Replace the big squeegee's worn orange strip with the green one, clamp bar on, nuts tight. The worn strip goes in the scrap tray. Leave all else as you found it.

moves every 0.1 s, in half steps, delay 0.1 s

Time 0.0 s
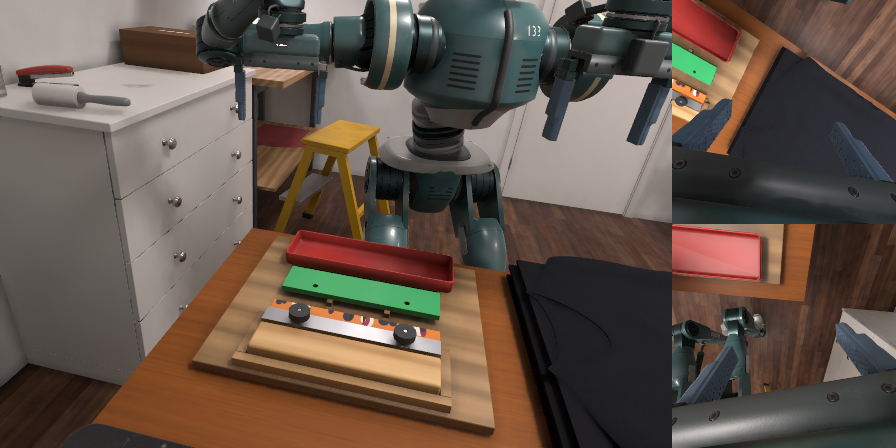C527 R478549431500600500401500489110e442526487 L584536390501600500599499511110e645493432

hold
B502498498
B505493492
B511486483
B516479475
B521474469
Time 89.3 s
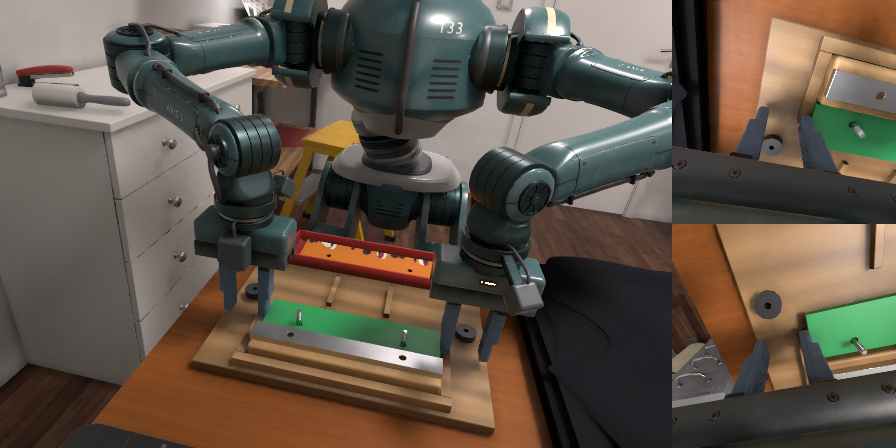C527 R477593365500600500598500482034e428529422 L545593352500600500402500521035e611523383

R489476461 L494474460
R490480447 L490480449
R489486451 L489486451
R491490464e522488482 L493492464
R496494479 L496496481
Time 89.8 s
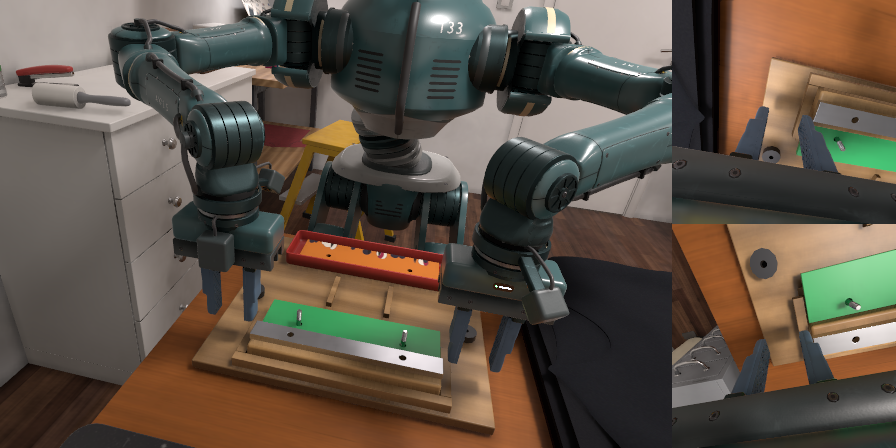C527 R474588355500600500598500482034e432527418 L544588342500600500402500521035e606522382

R500498492
hold
hold
R500510502 L502512498
R500518502 L500520498
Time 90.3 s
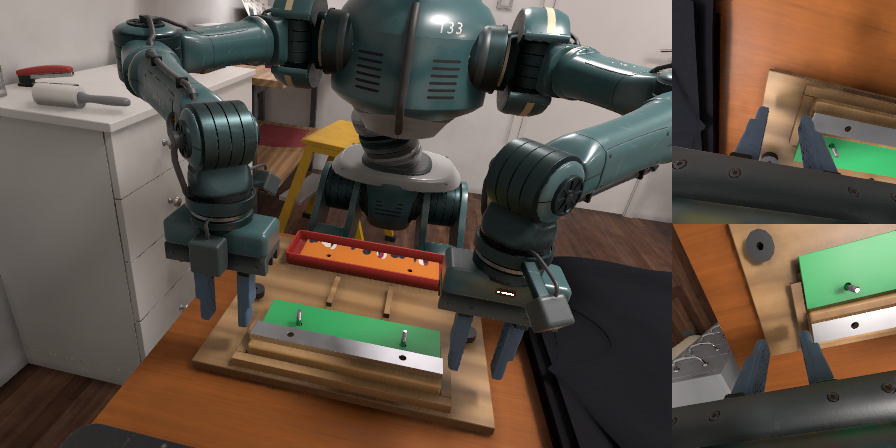C527 R474588353500600500598500482034e434525417 L543588339500600500402500521035e605522381

R504516501 L496516501
R511506498 L489504502
R513500496 L487500504
R513496496 L487498502
R511484498 L489486502e494486499
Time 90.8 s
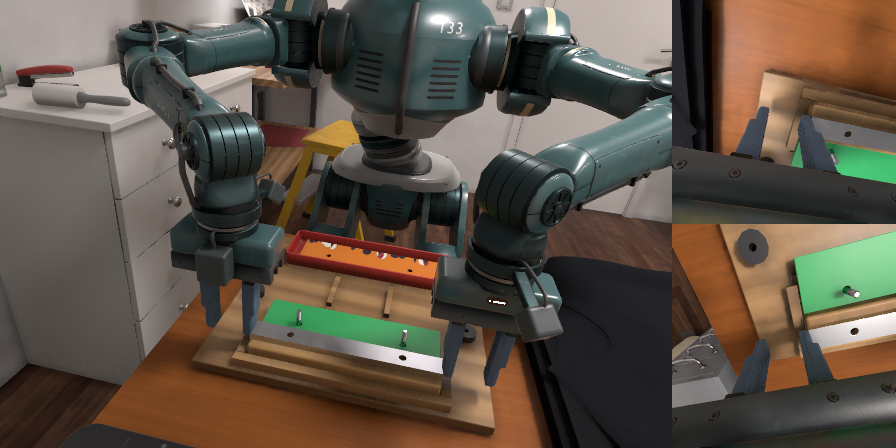C527 R475590353500600500598500481034e435527416 L542590339500600500402500520034e603523381

R510470502 L491472506
R514470523 L495470527
R518480542 L499478547
R518490544 L499488549
R516496534 L497496538
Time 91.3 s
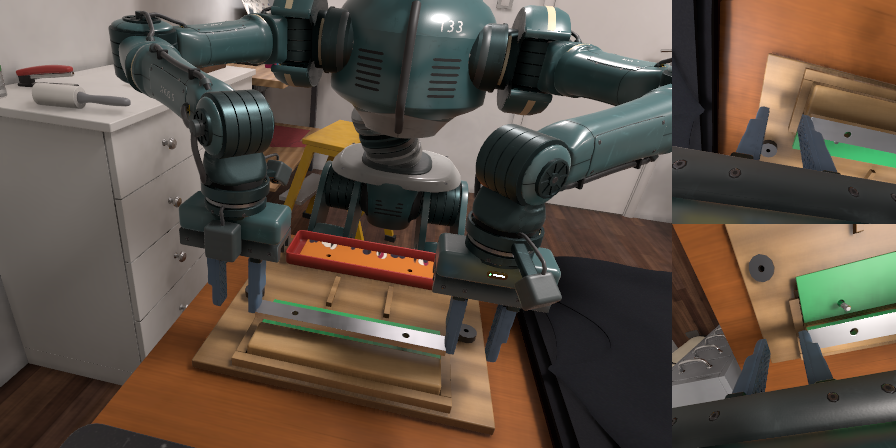C527 R476585358498600500598501481033e432524418 L543585345501600500402501520034e606519382

R513498519 L493500523
hold
R510498500
hold
R510500500 L491500504
R510506500 L491506506
R510514500 L491512506
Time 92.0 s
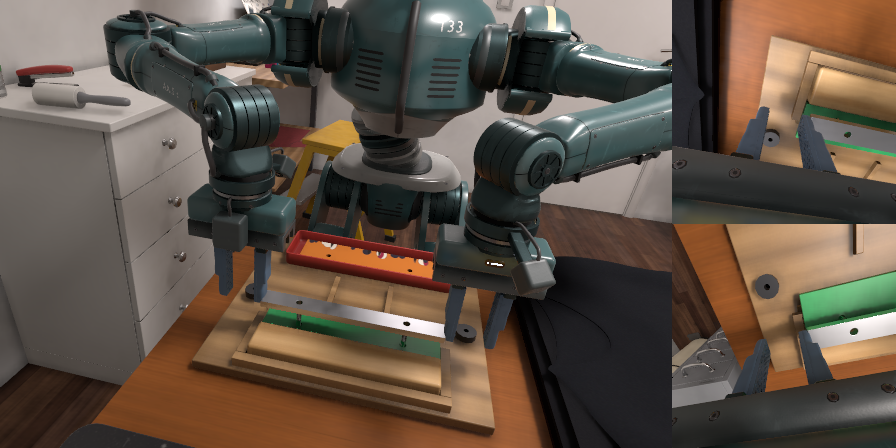C527 R477585362498600500598502481033e430524420 L544586349501600500402501520034e609519382

R510520500 L491520506502498502500
R510524500 L491524504
R510524500 L491524504
R511518498499498496500 L491518502499502504500
R511510498 L491510502
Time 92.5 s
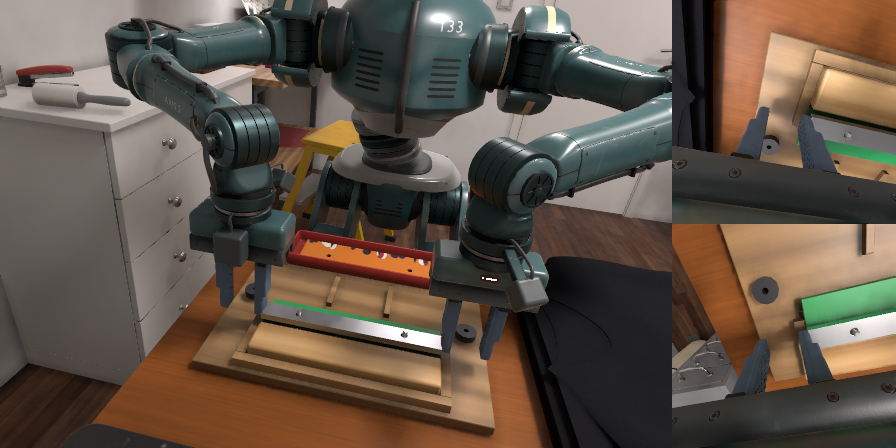C527 R477591362498600500598502481033e430527420 L544591349502600500402502519034e609521382

hold
hold
R500498502 L500500502
R493496505500498498500 L508498502501498504500
R494484511500494498500 L511484506502486502500
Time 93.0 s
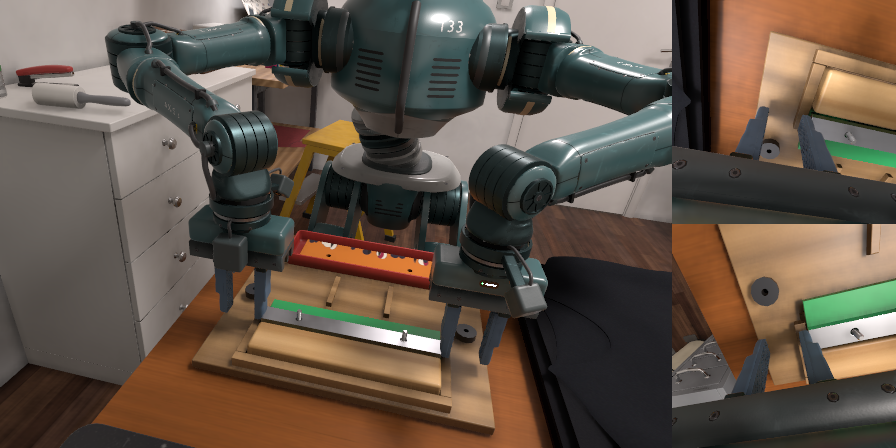C527 R477592362499600500598500482034e430528420 L544592349501600500402501520035e609522382

R498472522500486500500 L511474514500468500500
R504480542500458500500 L508478522500434500500
R509496559500432500500e473488523 L507494526500406500500
R510506555500432500500 L507502528500390500500e515494505
R506504540500450500500 L507504528500386500500e513488505
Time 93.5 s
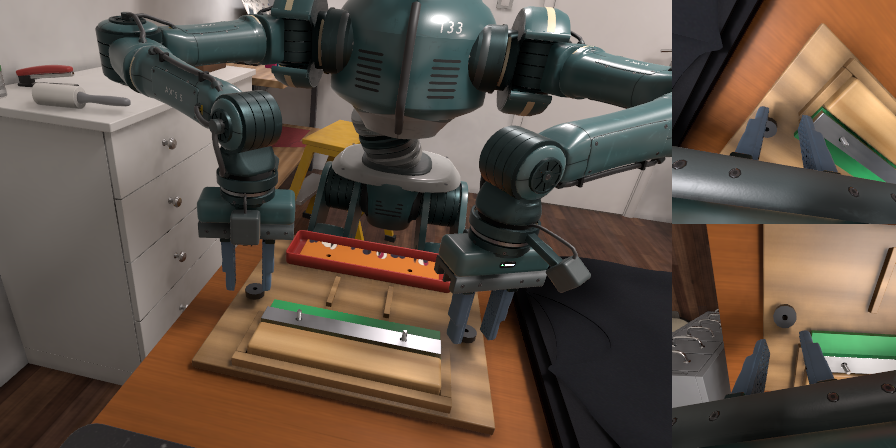C527 R477589372499600500599501517034e425526424 L547589354500600500406500467035e614520384

R504502521500472498500 L507502528500386500500
L507506528502392500500
L506504522502408500500
R500500500 L503502517500434500500
L502500509500462500500
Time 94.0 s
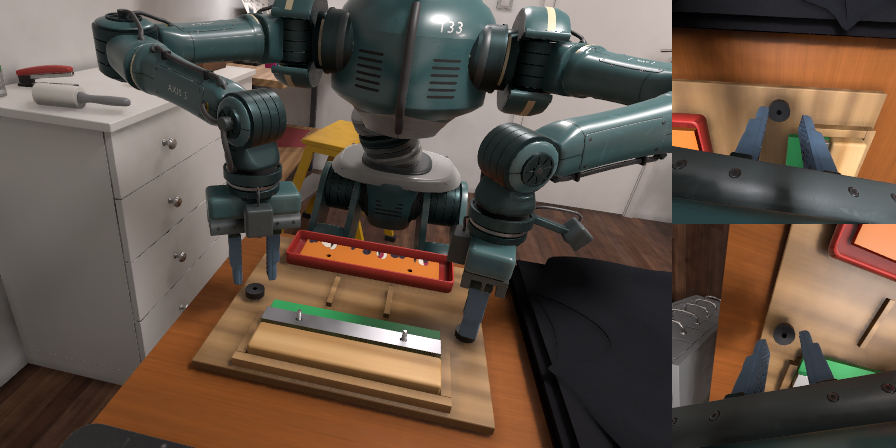C527 R478589376500600500594500534034e422525427 L548589361500600500469500405035e617519385

hold
L500502500
hold
hold
hold
R500516500 L500512502
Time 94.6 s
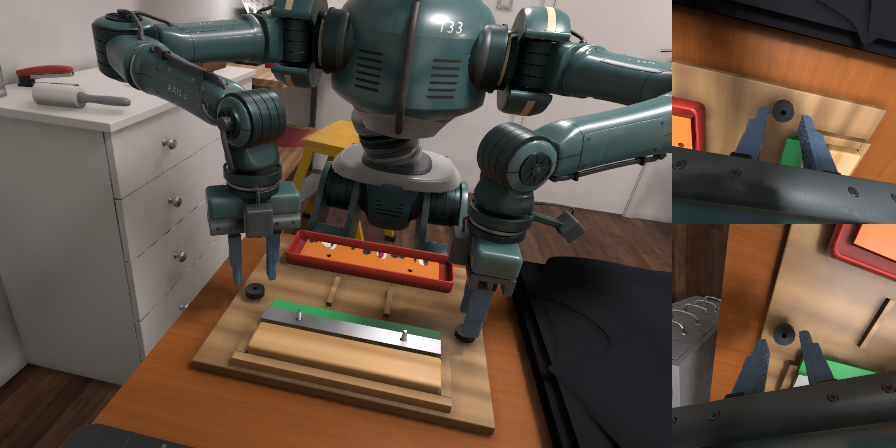C527 R478589376500600500594500534034e422525427 L548590362500600500480500402035e618519385

R500530502 L500526502
R500534502 L500532502
R500526500500500502500 L500526500
R500516500 L500514500
hold
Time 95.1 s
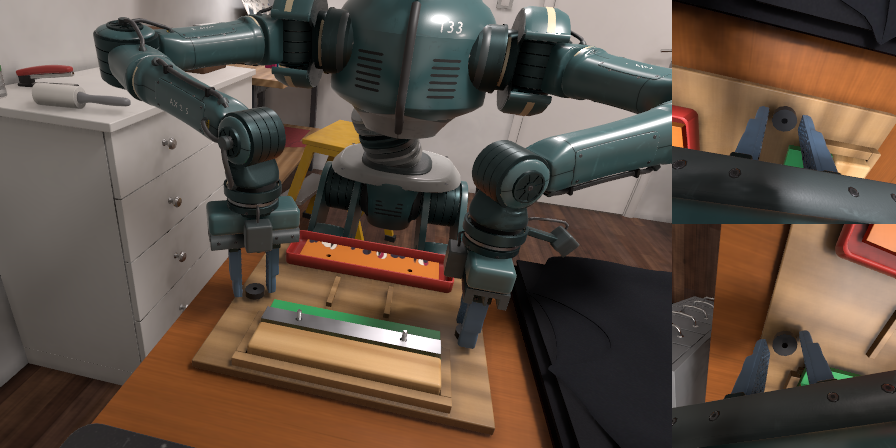C527 R478595376500600500594500534034e423528426 L548595362500600500479500402035e617522385

hold
hold
R500500500500500500488
hold
hold
hold
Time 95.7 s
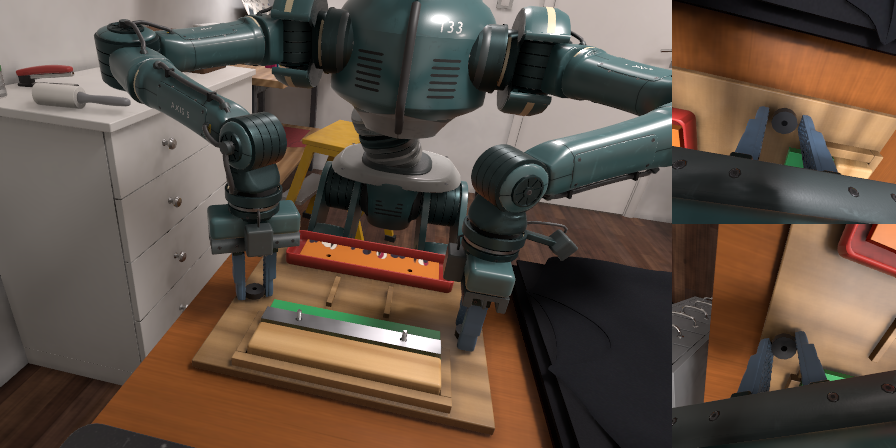C527 R478596376500600500594500534026e423528426 L548596362500600500479500402035e617522385

hold
R500500500500500500496
R500488500
R500464500
R513448486500496498500
R533444466500488498500
R552458445500480500500
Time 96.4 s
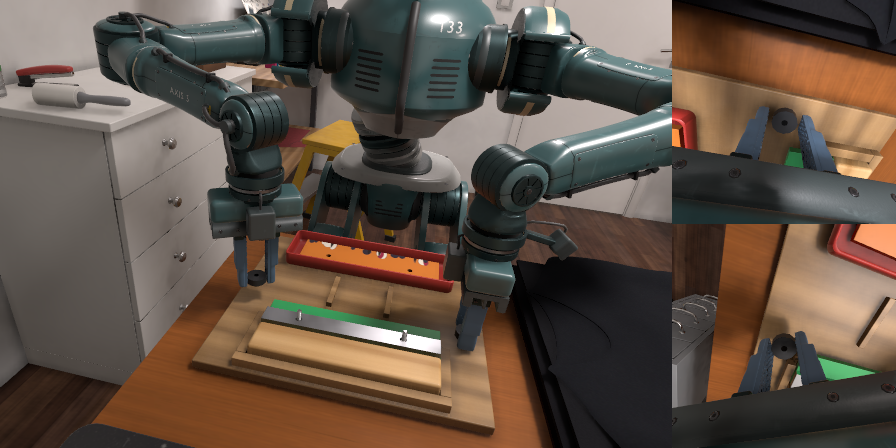C527 R480588374500600500593500536026e423526426 L548596362500600500480500402035e617522385

R564482433500474502500
R562498435500476500500
R547506450498482500500
R529506469498488500500
R513504486
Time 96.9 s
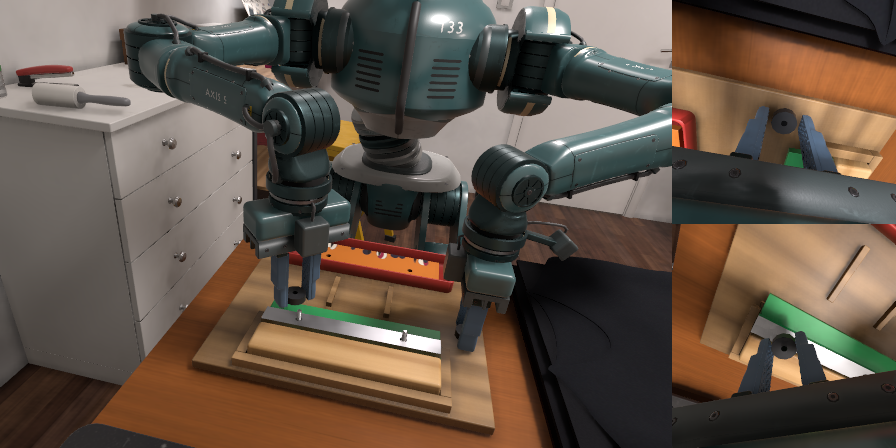C527 R494585359500600500585500553026e439525413 L548596362500600500480500402035e617522385

R503502496
hold
hold
R498508502
R498516502
R498520502
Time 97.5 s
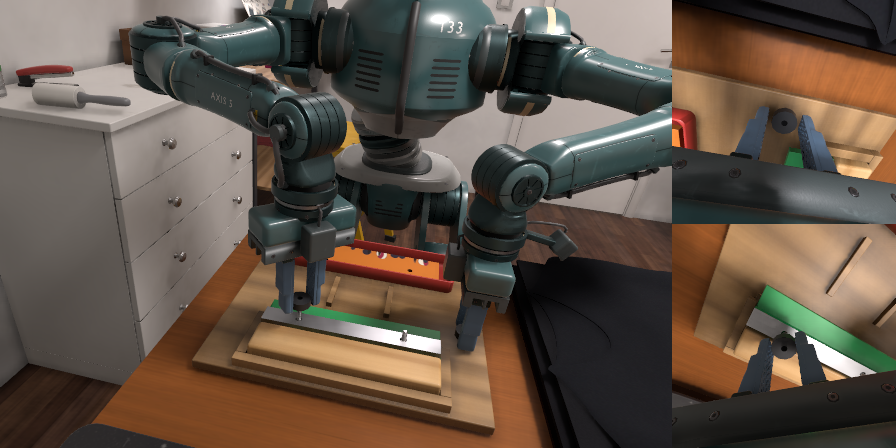C527 R494586359500600500584500554026e441525412 L548596362500600500480500402035e617522385

R500518500
R500512500
hold
hold
R500502500500546500500e498496502
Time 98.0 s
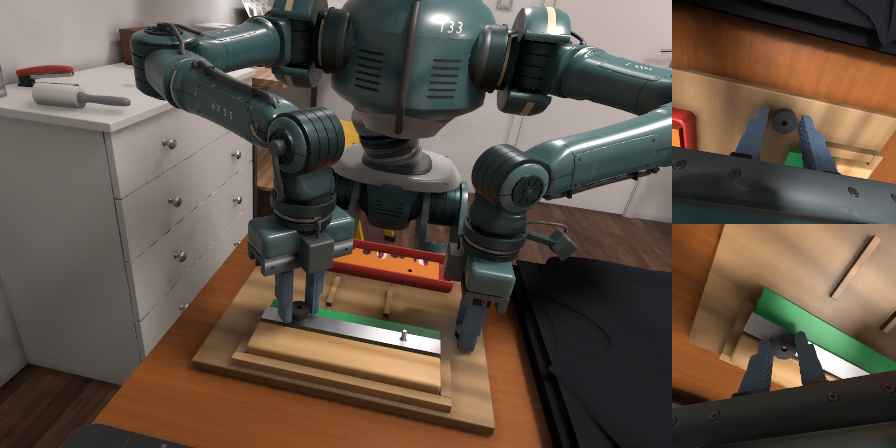C527 R494589359500600500584500554026e441527412 L548596362500600500480500402035e617522385

R500502500500592500500
R500502500500612500500
R498502500500614500500e498500502
R498502500500616500500
R498502500502616500500
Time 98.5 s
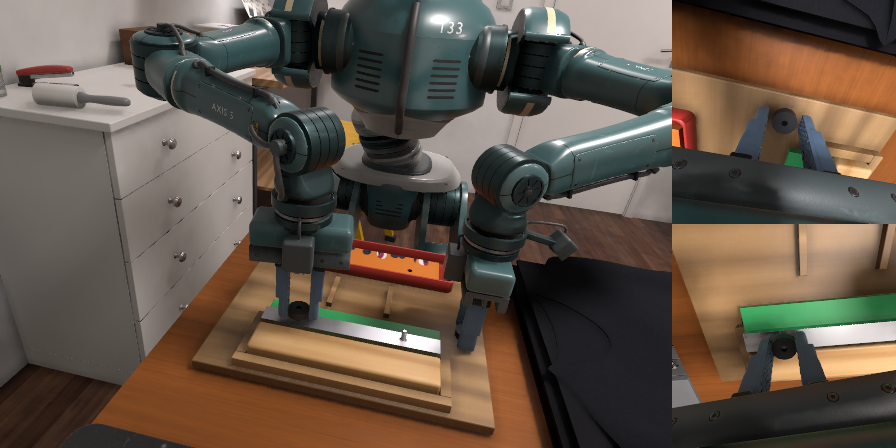C527 R495589359500600500599500485026e441527412 L548596362500600500480500402035e617523385

R498502500502614498500
R498502500500616500500e500500500
R496502499500614500500
R496502501502614500500 L500502500
R496502501502614500500e500502500
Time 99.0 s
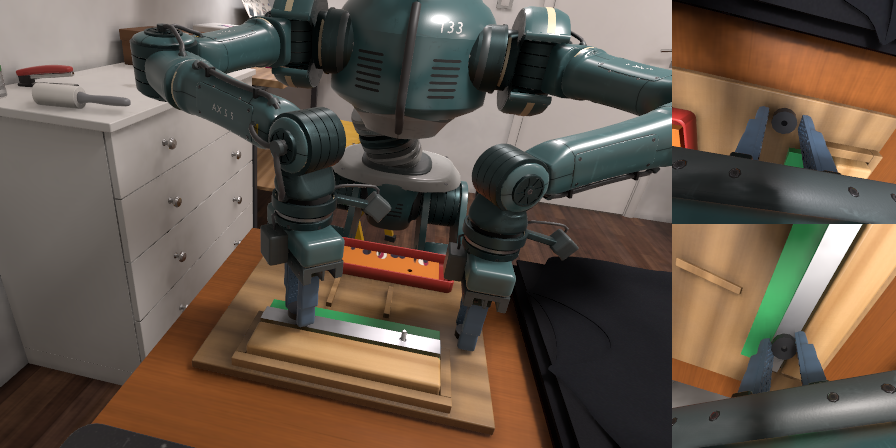C527 R495589359500600499538499408026e441528412 L548596362500600500480500402035e617522385

R496502501502614500500
R496502501502616500500
R496504501502614500500e500502500
R495504503504614501500
R497504504504614501500
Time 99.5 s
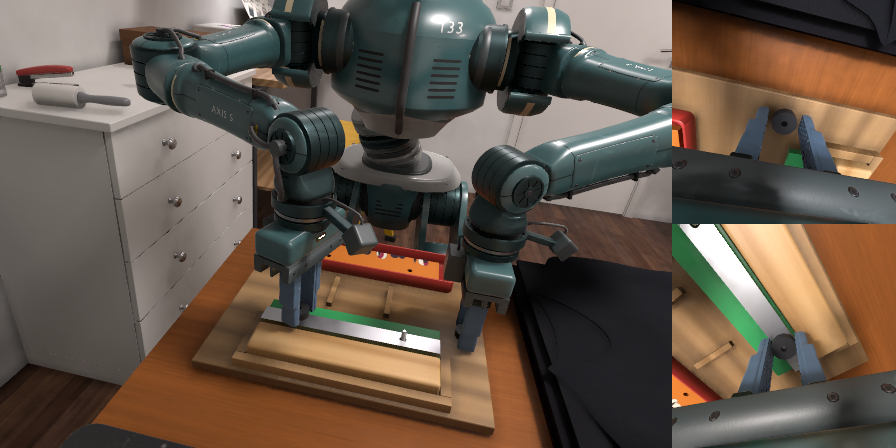C527 R495589358500600499440499420026e441528413 L548596362500600500480500402035e617523385

R497504504502614500500
R497504504502614500500e500502500
R497504504502616498500
R497504504502612498500
R499504504502614500500e502504498
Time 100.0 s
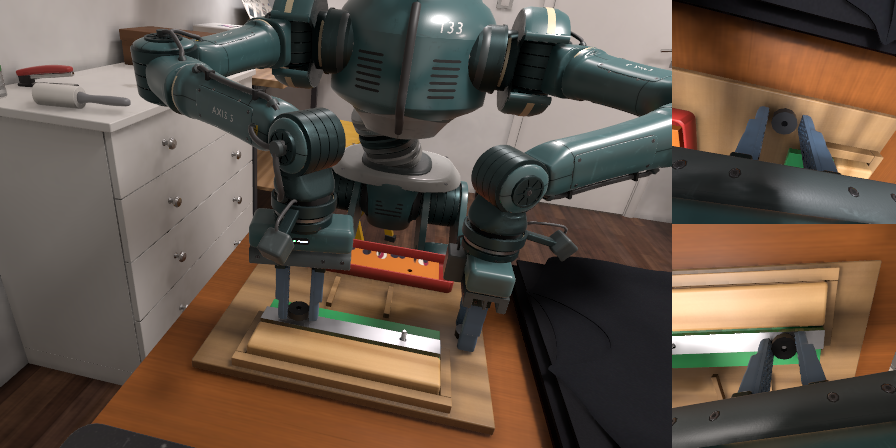C527 R494589358500600499400500500026e441529413 L548596362500600500479500402035e617523385

R499504504502614500500
R499504504502614498500
R499504504502612498500
R500504502502614500500e500504502
R500504502502614500500
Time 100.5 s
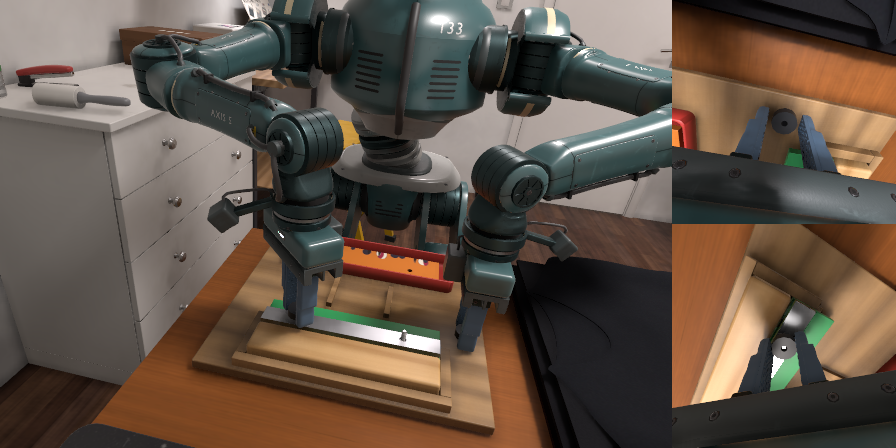C527 R494589358500600499457501590026e441531413 L548596362500600500479500402035e617523385

R500504502502612498500
R500504502502606498500e500504500
R500504502502568500500
R500502502502526500500
hold
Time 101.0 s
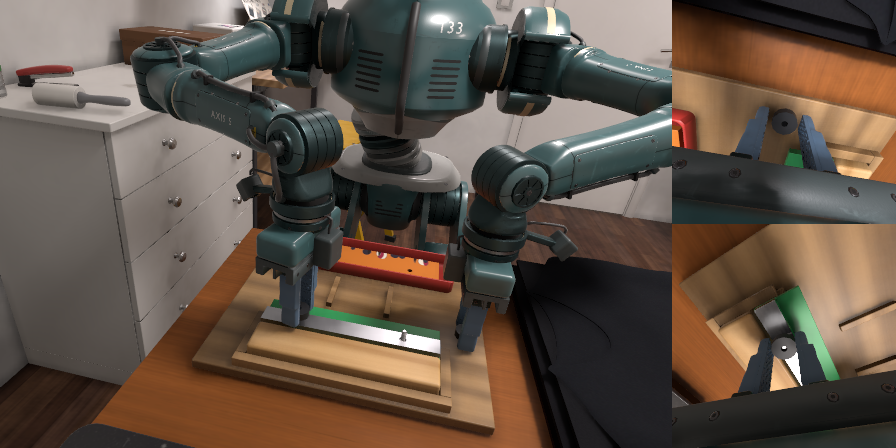C527 R494589359500600500545500590026e441532413 L548596362500600500480500402035e617523385

R500502500500500500500
hold
R500502500500492500510
R500502500500454500500
R500500500500412500500
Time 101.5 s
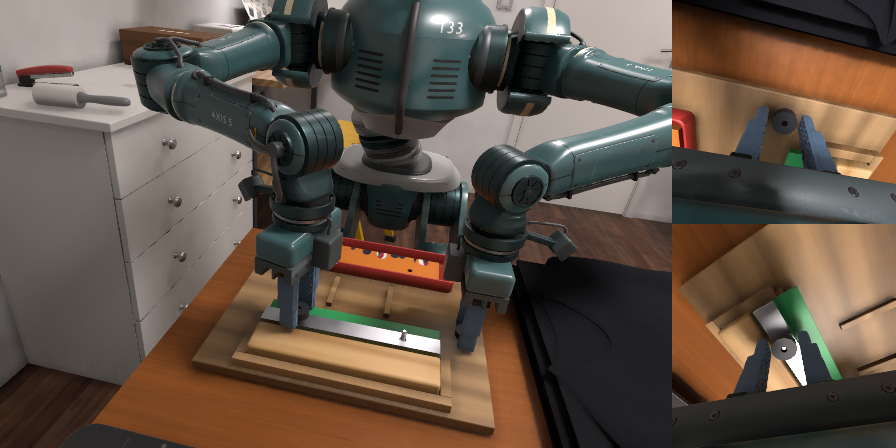C527 R494589359500600500541500591035e441532413 L548596362500600500479500402035e617523385

R500500500500392500500
R500500500500388500500e500488498
R500500500498386500500
R500498500498386500500
R500500500500388500500
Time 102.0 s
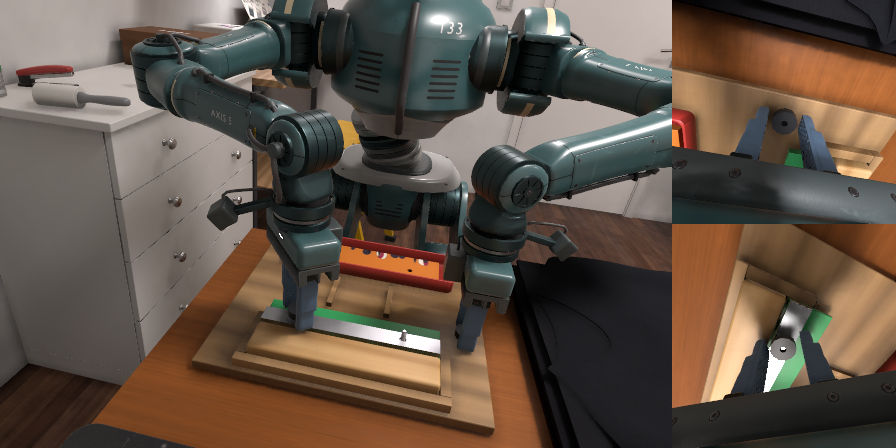C527 R494589359500600500447500585035e441530413 L548596362500600500480500402035e617523385

R500500500500386500500e500494500
R500500500500384500500
R500498500498386500500
R502500500498388500500
R500500500500386500500e503492496
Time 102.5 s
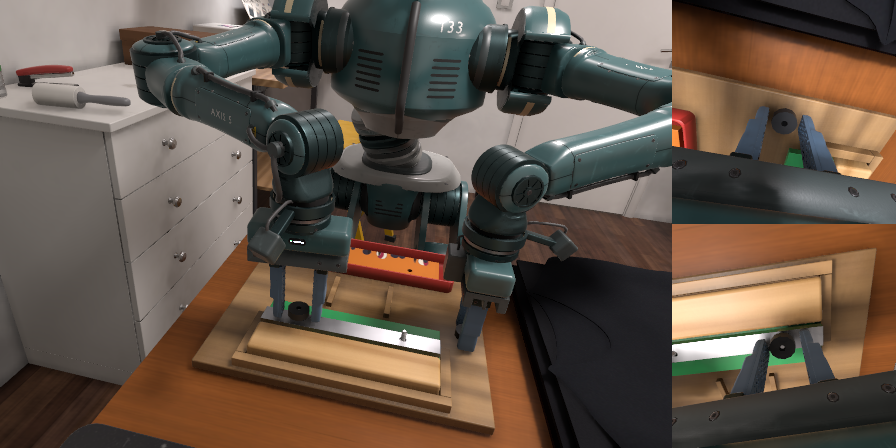C527 R494589359500600500400500499035e441530413 L548596362500600500480500402035e617522385

R500500500500386500500
R500498498498388500500
R500500500498388500500e498494502
R500500500500386502500
R500500500500386502500
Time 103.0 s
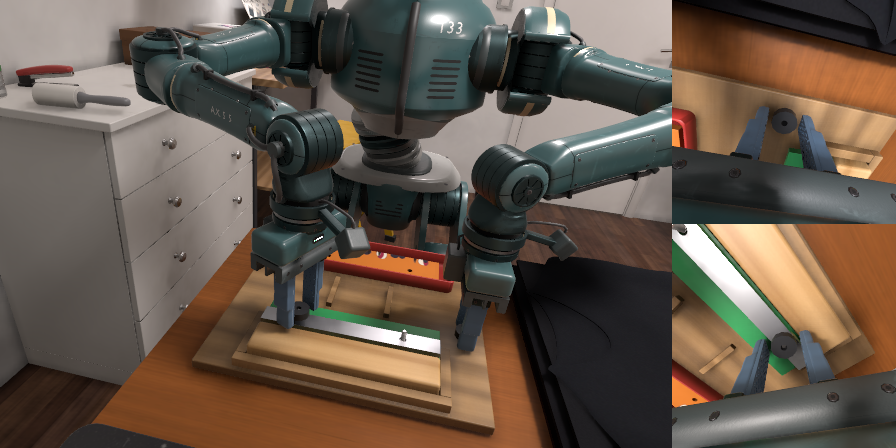C527 R494589359500600500449500414035e441528413 L548596362500600500480500402035e617523385

R500500500500386500500
R498500500498386500500e498496500
R500500500498388500500
R500500500500386500500
R500500500500386500500e500496500
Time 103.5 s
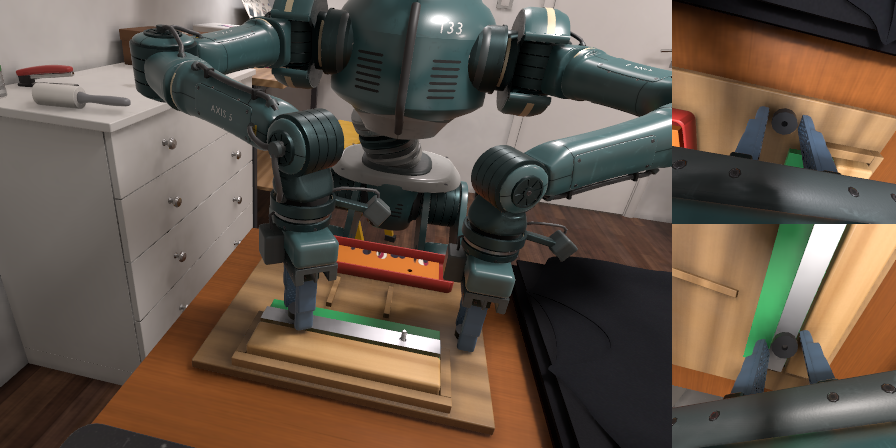C527 R494589359500600500547500412035e441528412 L548596362500600500479500402035e617523385

R500500500498386500500
R500500500498386500500
R500500500500386500500e500494500
R500500500500388500500
R500498500498386500500
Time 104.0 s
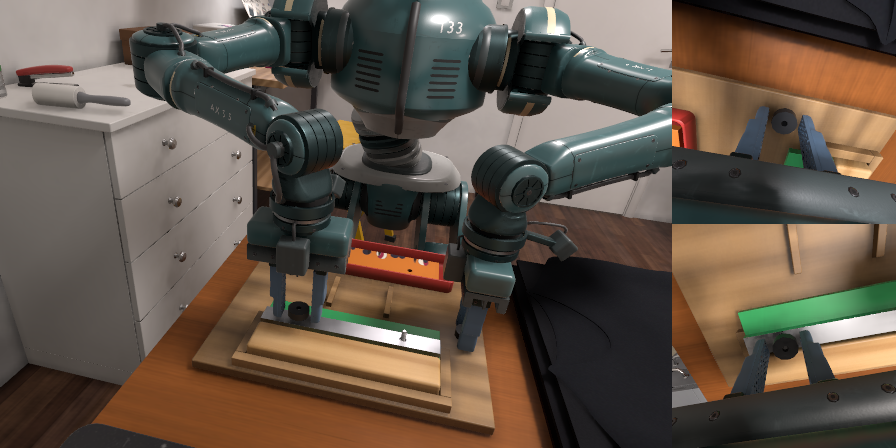C527 R494589359500600500600500495035e441527412 L548596362500600500480500402035e617523385

R500500500498394500500
R500500500500432500500
R500500500500474500500
hold
hold
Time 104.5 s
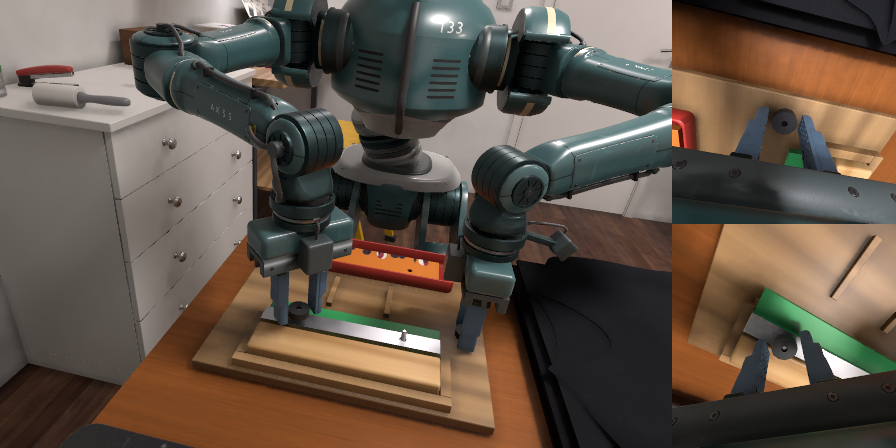C527 R494589359500600500584500554035e441527412 L548596362500600500480500402035e617523385

R500500500500500500487
hold
hold
hold
R500500500500508500500
R500500500500546500500e503494496
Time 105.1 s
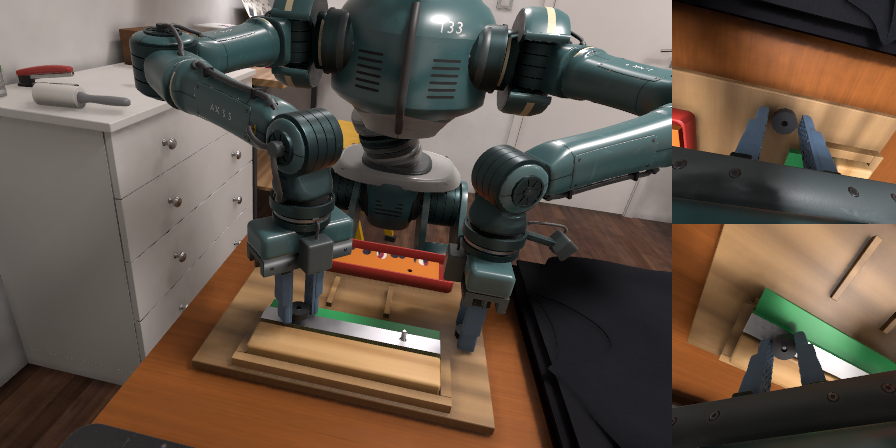C527 R494589359500600500584500554025e441527412 L548596362500600500480500402035e617523385

R500500500500588500500
R500500500502610500500
R498500500502614500500
R498500498502614500500e502496498
R498500498500614500500
